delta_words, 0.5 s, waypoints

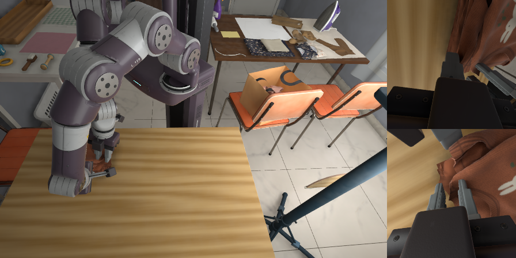R -286 669 387, -21 96 -19, -96 -16 22, 25. L -315 672 313, -20 85 49, -3 -50 86, 0. Base. Camera 1528, 6 78 63, 100 -8 0

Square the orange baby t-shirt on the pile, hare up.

R left 2 away 2 tipleft 4 close 5 L down 1 away 1 open 1 B500500499
